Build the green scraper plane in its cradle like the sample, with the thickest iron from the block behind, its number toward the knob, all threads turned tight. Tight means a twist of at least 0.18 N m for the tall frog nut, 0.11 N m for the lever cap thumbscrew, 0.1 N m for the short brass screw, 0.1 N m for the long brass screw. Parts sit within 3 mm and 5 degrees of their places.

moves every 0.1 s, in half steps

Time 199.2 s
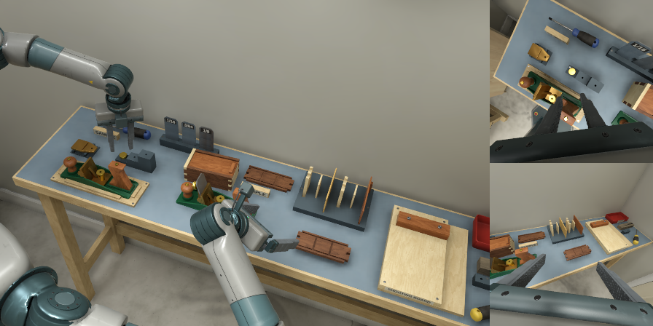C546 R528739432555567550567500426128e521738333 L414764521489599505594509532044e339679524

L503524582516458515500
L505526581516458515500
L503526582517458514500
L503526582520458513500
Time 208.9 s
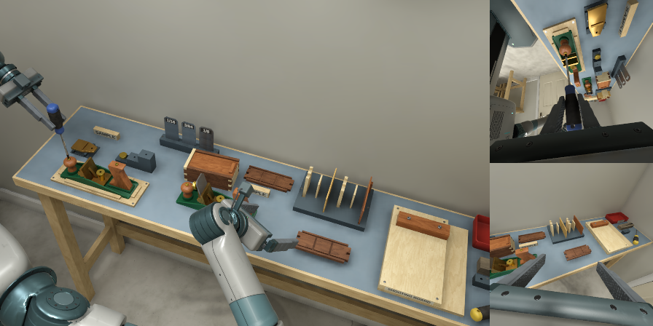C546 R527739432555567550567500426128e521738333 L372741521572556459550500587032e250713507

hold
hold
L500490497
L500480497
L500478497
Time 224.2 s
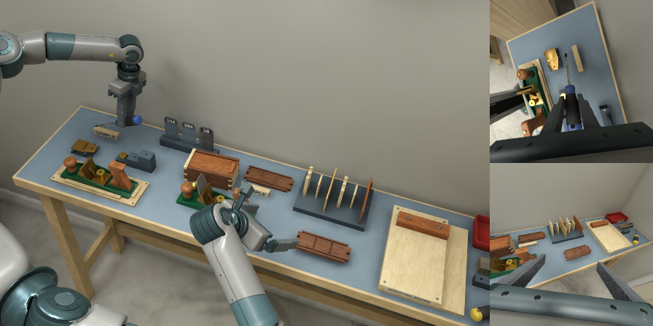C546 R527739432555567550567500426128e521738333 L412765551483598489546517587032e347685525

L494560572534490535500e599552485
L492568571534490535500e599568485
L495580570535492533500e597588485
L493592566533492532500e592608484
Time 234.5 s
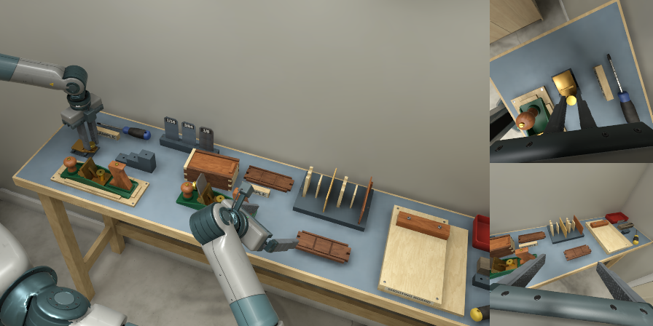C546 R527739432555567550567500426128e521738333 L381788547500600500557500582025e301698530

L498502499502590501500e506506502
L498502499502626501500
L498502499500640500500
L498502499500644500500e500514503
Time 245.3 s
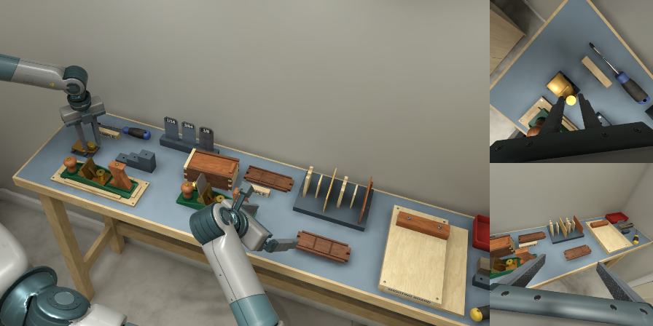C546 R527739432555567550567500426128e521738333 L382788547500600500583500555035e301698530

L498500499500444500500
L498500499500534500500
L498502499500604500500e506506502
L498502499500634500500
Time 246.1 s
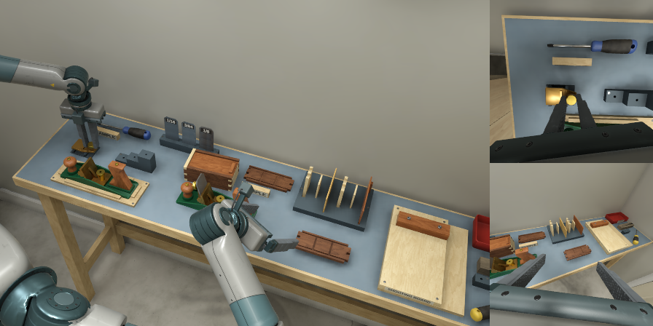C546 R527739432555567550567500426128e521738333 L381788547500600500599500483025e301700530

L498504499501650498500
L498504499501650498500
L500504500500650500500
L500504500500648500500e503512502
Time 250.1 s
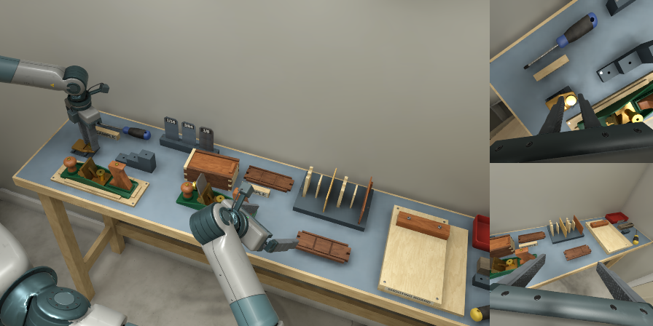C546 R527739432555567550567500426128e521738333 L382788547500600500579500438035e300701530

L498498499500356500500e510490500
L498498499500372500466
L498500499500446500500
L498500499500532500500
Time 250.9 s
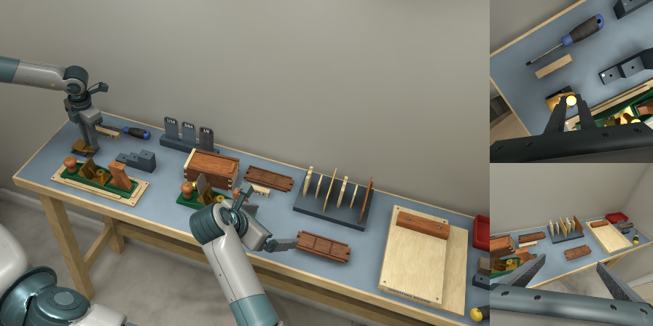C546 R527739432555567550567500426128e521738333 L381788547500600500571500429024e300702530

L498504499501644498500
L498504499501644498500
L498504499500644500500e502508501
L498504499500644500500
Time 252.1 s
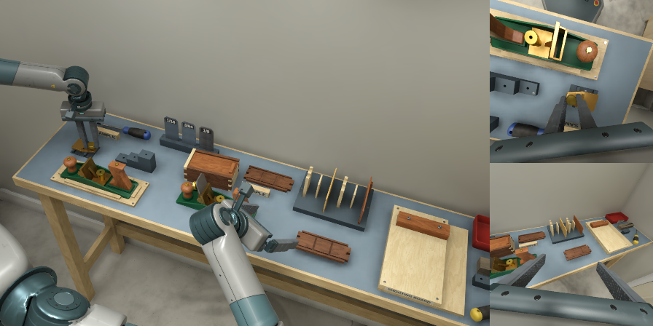C546 R527739432555567550567500426128e521738333 L382789547499600500400499506024e300705531

L500506497500644497500e497508500
L500506497500636500500
L500506497500600500500
hold
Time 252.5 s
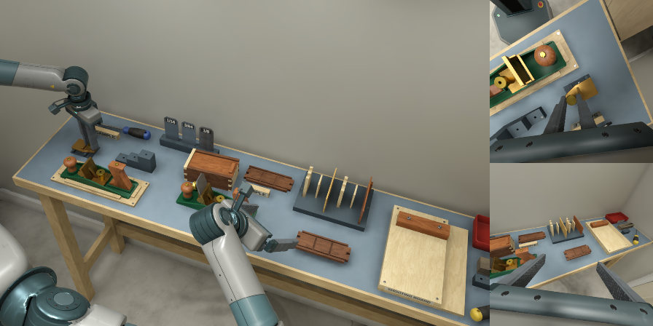C546 R527739432555567550567500426128e521738333 L382789547500600500424500565024e299706531

hold
L498504499498508499500
hold
hold
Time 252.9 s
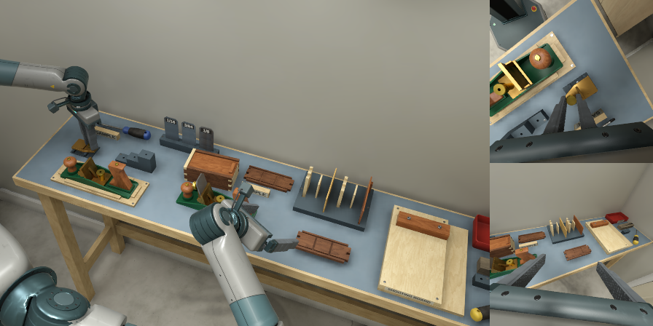C546 R527739432555567550567500426128e521738333 L382789547500600500431500572024e299706531

hold
L498498499500500500500
hold
hold
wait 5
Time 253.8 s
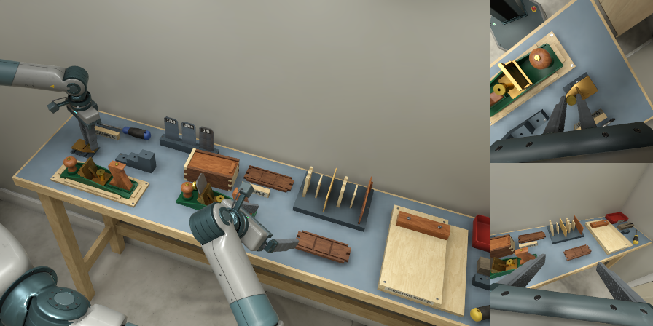C546 R527739432555567550567500426128e521738333 L381789547500600500431500572024e299706531

L498498499500500500511
hold
hold
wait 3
L501464498498498499500
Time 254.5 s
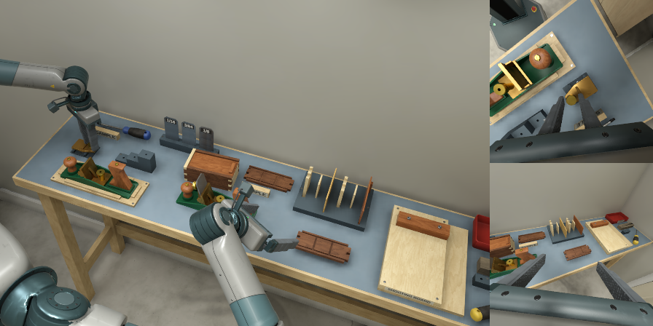C546 R527739432555567550567500426128e521738333 L381788547500600500431500572035e299706531

L507430498498494499500
L527418498497482495500
L545430498494470495500
L564452500491458493500
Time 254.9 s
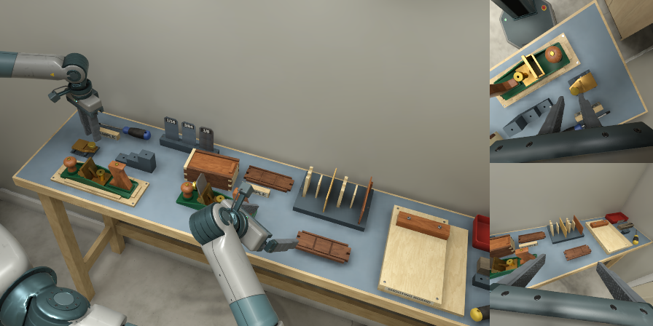C546 R527739432555567550567500426128e521738333 L385778547502600498425502566035e301702530

L571468501489454494491
L574478503491452493500e559488506
L574480503491452493500
L573480502490450490500
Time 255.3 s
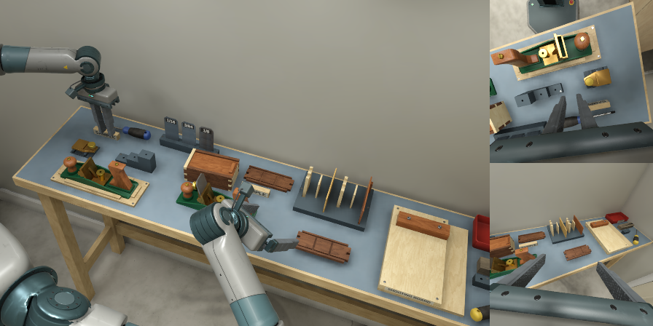C546 R527739432555567550567500426128e521738333 L398773548507600493409509541026e310700531

L573480502490450490500
L573480502490450490500
L574482503489452491500
L574482503489452491500
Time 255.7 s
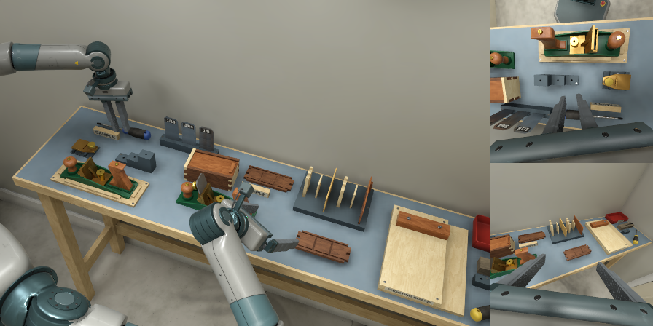C546 R527739432555567550567500426128e521738333 L411770548514598490402516513026e318699532

L574482503489452491500
L574480503489452491500
L574480503488452493500e557494497
L574480503485452493500
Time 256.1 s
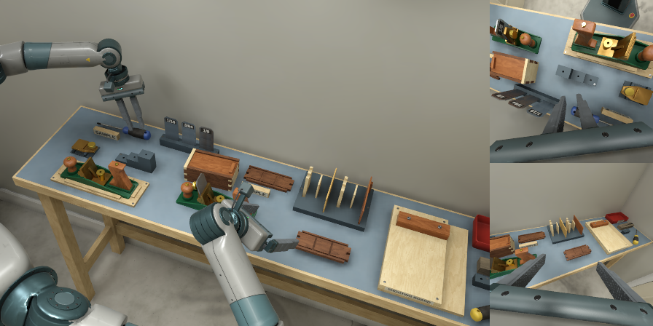C546 R527739432555567550567500426128e521738333 L423767549521597488403519485026e326699532

L574480503485452493500
L574480503484452495500
L573480502483452496500
L573480502481454495500
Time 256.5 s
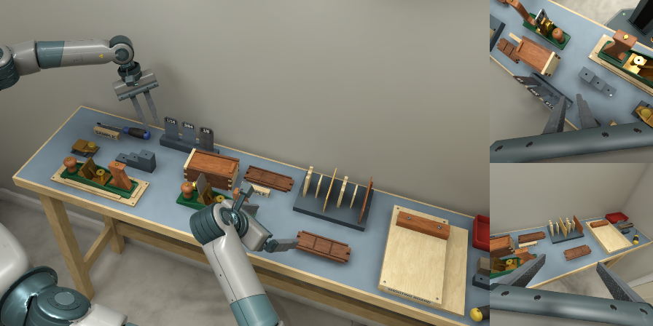C546 R527739432555567550567500426128e521738333 L436764550527595485411518458026e336698531

L573480502479454494500
L573480502478454495500
L572480503478454495500
L573480502478454495500
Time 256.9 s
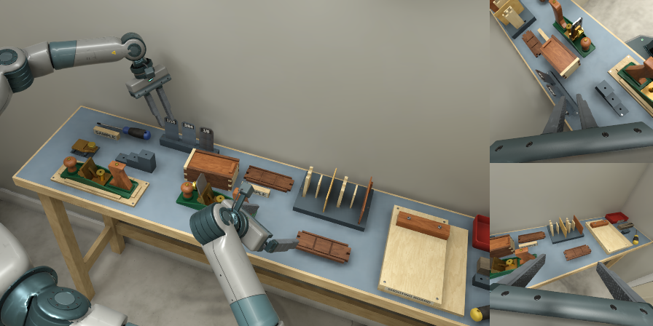C546 R527739432555567550567500426128e521738333 L448762550533593481426513434026e346699529

L573478502478454495500
L572478503480454497500
L572480503480456497500
L573480505480456497500
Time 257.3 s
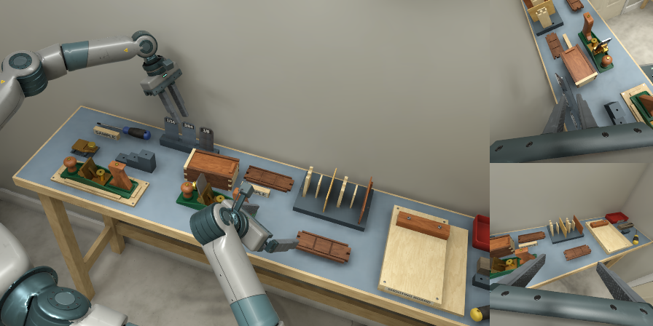C546 R528739432555567550567500426128e521738333 L460758551540590480445505416026e356700526

L572484503480456497500
L570500499483462496500
L561516495487470497500
L542520495493482497500
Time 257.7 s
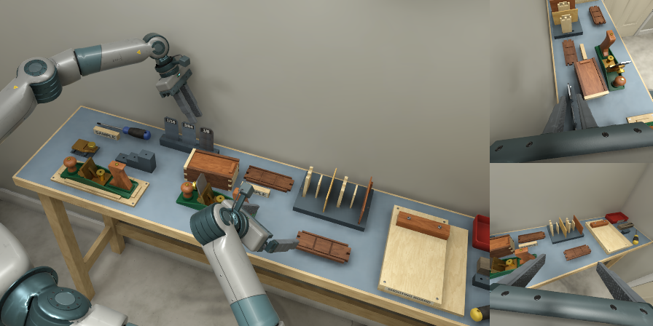C546 R528739432555567550567500426128e521738333 L472759551545587480463497407026e366702522

hold
hold
hold
hold
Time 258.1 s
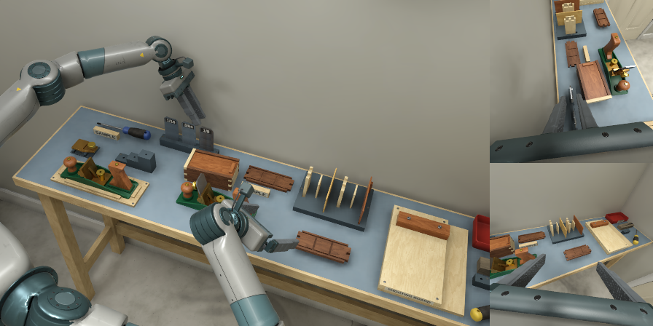C546 R527739432555567550567500426128e521738333 L474760551546587480466496406026e368704521

hold
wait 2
L494498498
hold
hold
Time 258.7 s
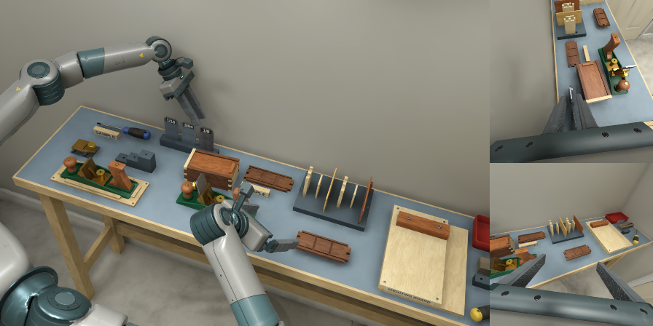C546 R528739432555567550567500426128e521738333 L474760550546587480466497406026e368704522

hold
hold
L511520493
L523540488
L528552484
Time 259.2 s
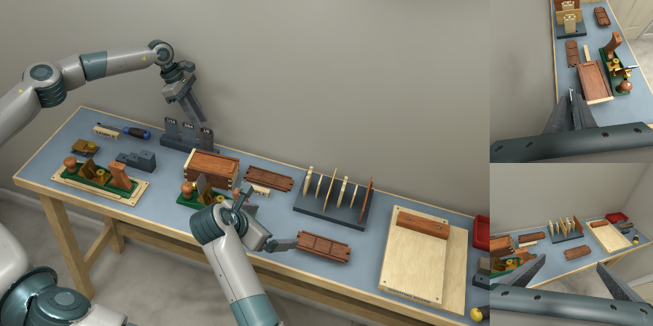C546 R527739432555567550567500426128e521738333 L476764550546587480466496406026e370705521

L526546487
L519536489
L512526492
L505516494
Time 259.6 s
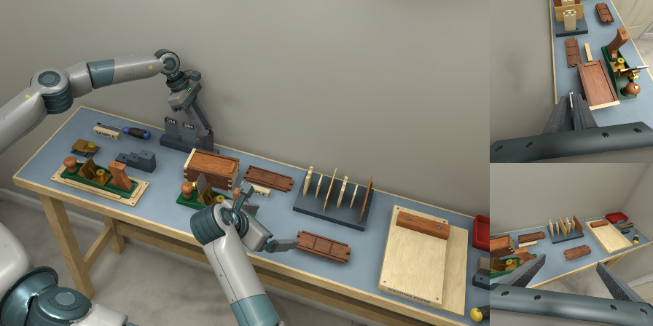C546 R528739432555567550567500426128e521738333 L480770548546587480466496406026e374710519

L501508496
hold
L497500498500500500474
hold
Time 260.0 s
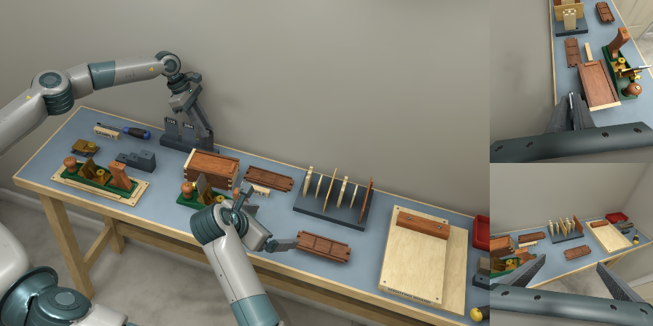C546 R528739432555567550567500426128e521738333 L480771548546587480466496406006e374710519

L496498499
hold
hold
hold
L496458499
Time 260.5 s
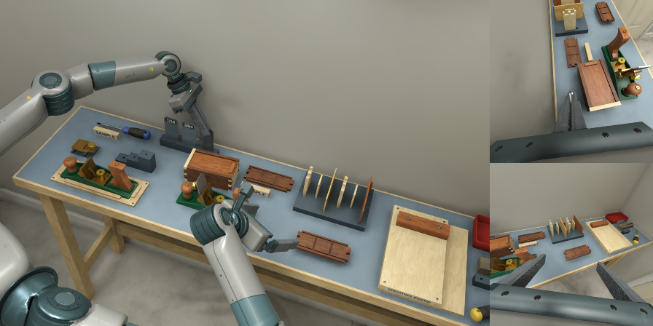C546 R528739432555567550567500426128e521738333 L480771548546587480465496406003e374710519

L493420499500502500500
L477384494503508500500e501434493
L454376487506518499500
L425386478506530499500
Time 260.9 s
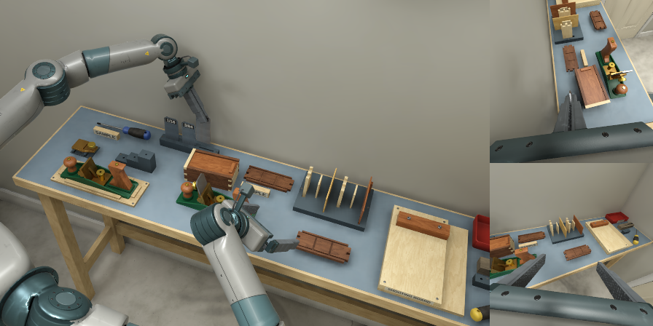C546 R528739431555567550567500426128e521738333 L476754547544587479460498408003e373702519

L403404471507540498500
L390432468507546498500
L382454465507550498500
L382472462505550497500
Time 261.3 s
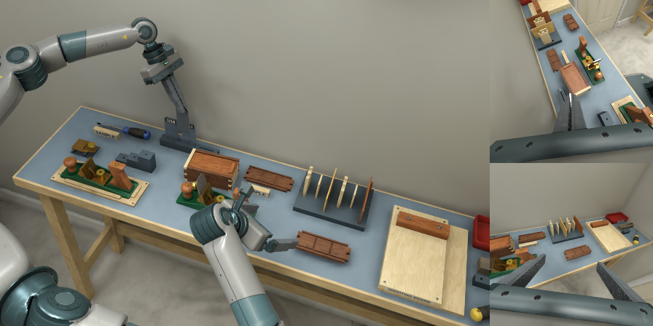C546 R527739432555567550567500426128e521738333 L459743542539588472439503421003e358694524

L380486461505552497500
L379494462505552497500
L379496462505552497500e415504519
L378498464504552495500e415506517
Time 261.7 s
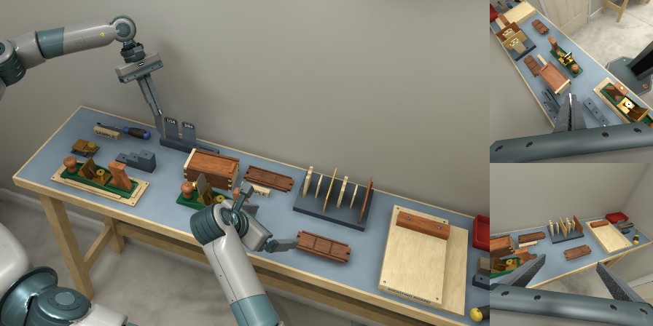C546 R528739432555567550567500426128e521738333 L443742537533588466421506439003e341693529

L379498462504552495500
L381500463502552494500
L381500463501552493500
L379500465501552493500
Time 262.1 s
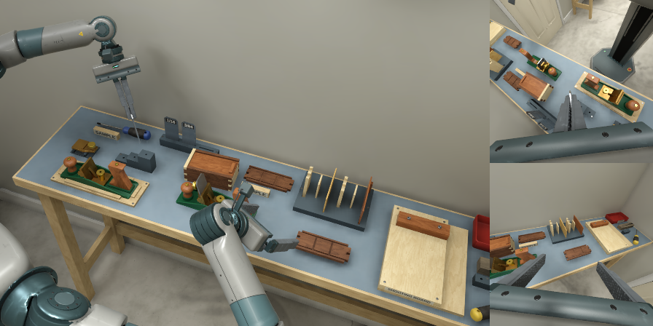C546 R527739432555567550567500426128e521738333 L421742531525588458406511467003e327695531

L379498465499552492500
L379498462500552490500
L379500462497552490500e420518498
L381502463497550490500
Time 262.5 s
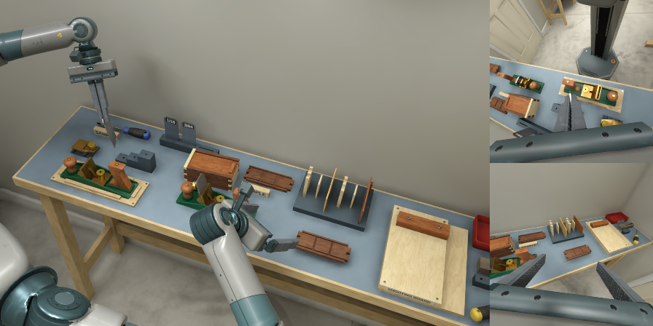C546 R527739432555567550567500426128e521738333 L402742525517586453401516495003e312698531

L381506463496550489500
L381514463496550489500
L384526466496550489500
L400542468496544489500
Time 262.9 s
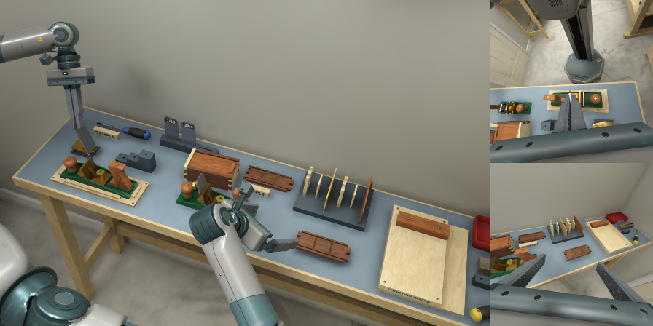C546 R527739432555567550567500426128e521738333 L383745520508585448405523521003e299702530

L424552473496536492500
L454542481497522495500
hold
hold
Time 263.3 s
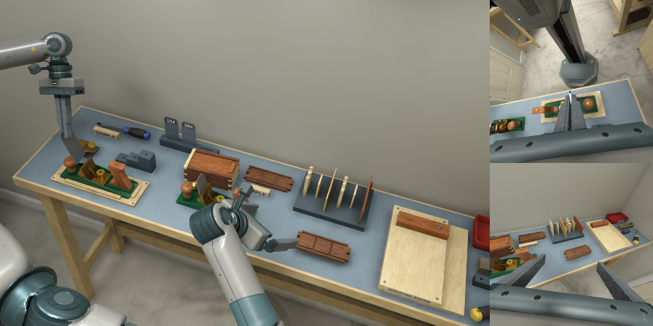C546 R527739432555567550567500426128e521738333 L376751517504584445409526532003e292708529

hold
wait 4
L501500498
hold
hold
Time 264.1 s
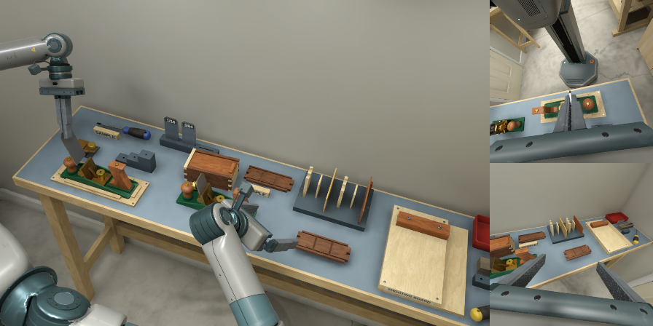C546 R527739432555567550567500426128e521738333 L376752517504584445409526532003e292708529

hold
hold
L502504501494502501500e515500504
L505512504492504501500e521506506
L505522504e521506506
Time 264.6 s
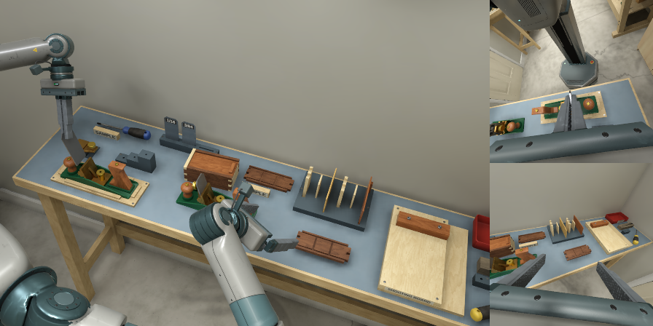C546 R527739432555567550567500426128e521738333 L376753517503582444409526533003e294708530

L506526502496502502500e516512505
L504522498
L504516495
L502508497
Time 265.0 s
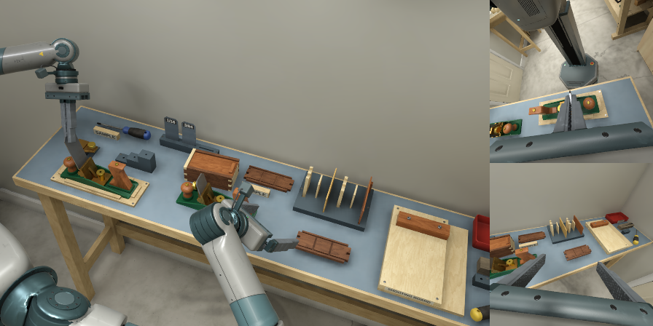C546 R527739432555567550567500426128e521738333 L378757518502581442409526533003e295710530

L501502498
L500498503
L501498506
L500498503501500498500
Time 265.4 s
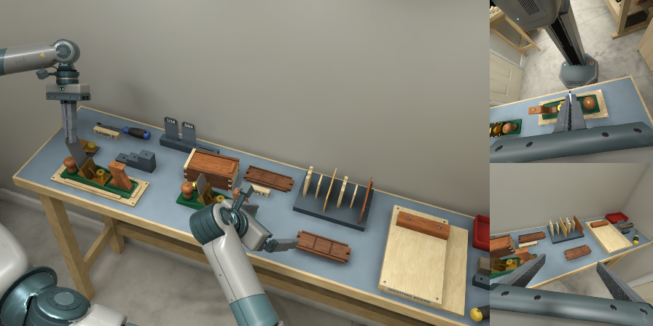C546 R527739432555567550567500426128e521738333 L378757518502581442409526533003e296710530

L498500499
L498500493505498497500
L496502492507498498500
L497502490
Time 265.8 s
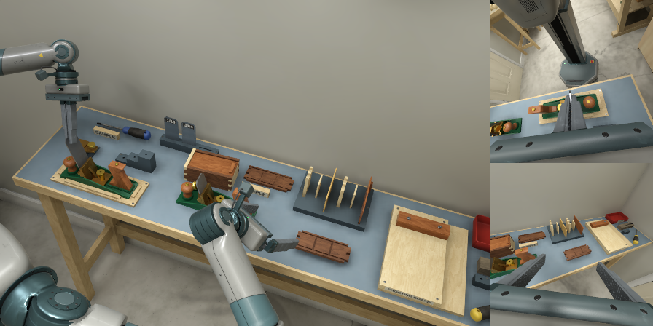C546 R527739432555567550567500426128e521738333 L378758518503582443409526533003e294710530

L498504493
hold
L498502496
hold
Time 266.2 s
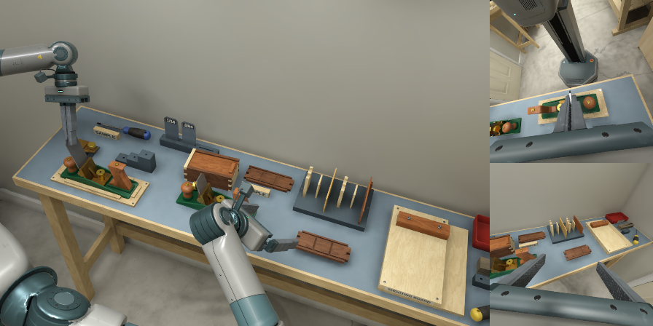C546 R527739432555567550567500426128e521738333 L378758517504583445409526533003e294710530

hold
hold
hold
L507522495
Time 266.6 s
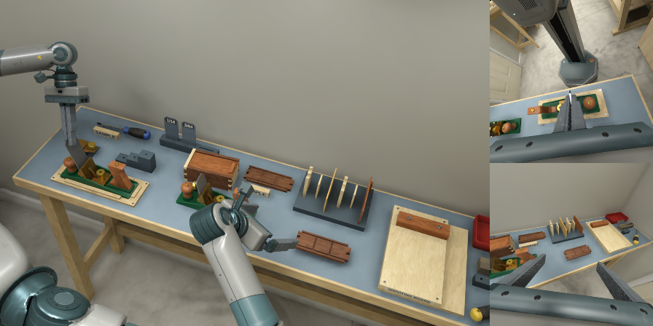C546 R527739432555567550567500426128e521738333 L378759517504583445409526533003e294710530

L513546493
L516558493
L515552494
L512542494e510512503
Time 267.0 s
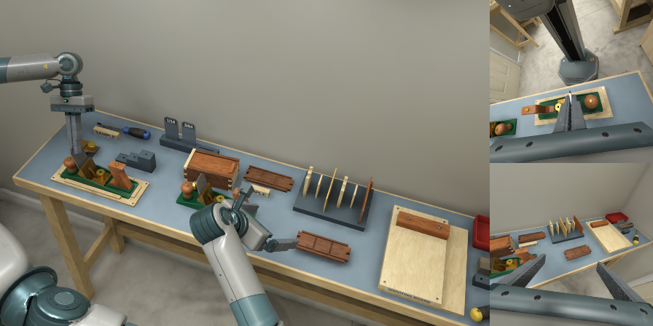C546 R527739432555567550567500426128e521738333 L380767516503583445409526533003e296714530

L508532493e510510503
L504518495e504502501
Le504502501
hold
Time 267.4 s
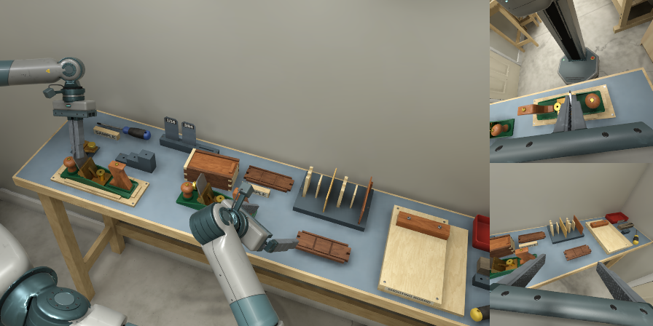C546 R527739432555567550567500426128e521739333 L381771516504583445409526533003e296715531

L498500499
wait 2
L494502501497500490500
L488504503494500482500
L483504505492500475500
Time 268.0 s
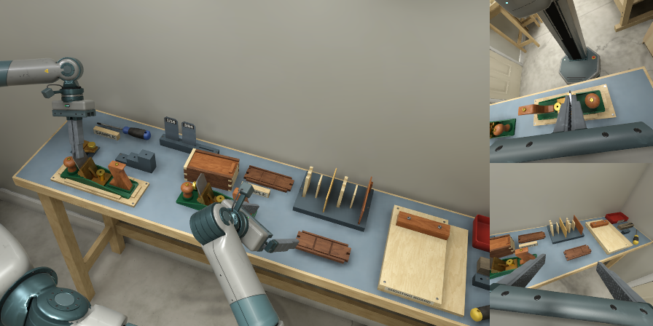C546 R527739432555567550567500426128e521739333 L381771516507582444410530533003e294716530

L481504505492500475500
L485502503495500481500
hold
hold
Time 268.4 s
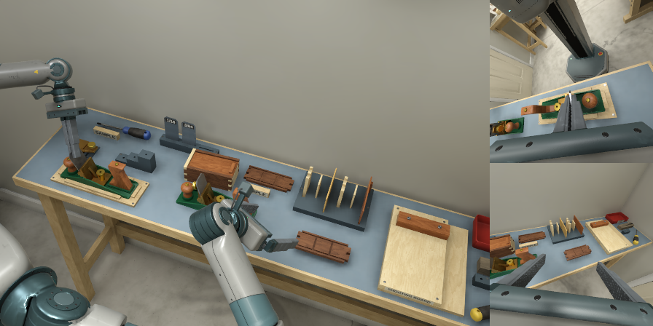C546 R527739432555567550567500426128e521739333 L378772517516579441415541532003e287719528

hold
hold
hold
L498498499500500500515
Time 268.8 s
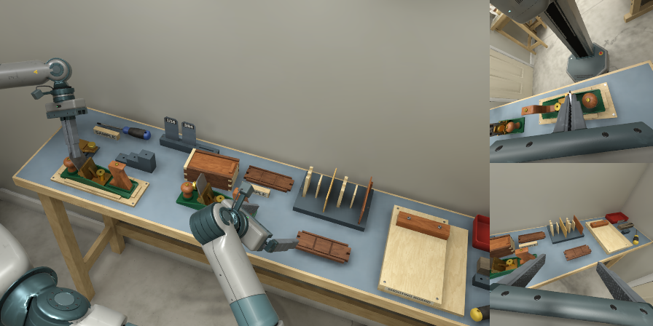C546 R527739432555567550567500426128e521739333 L379772517516579441415541532003e287719528

hold
hold
hold
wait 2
L486474502
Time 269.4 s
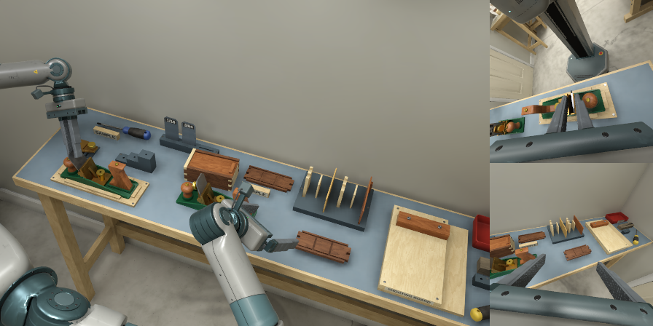C546 R527739432555567550567500426128e521739333 L379772517516579441415541532018e287719528

L477450507
L468432521
L470434535
L484460559
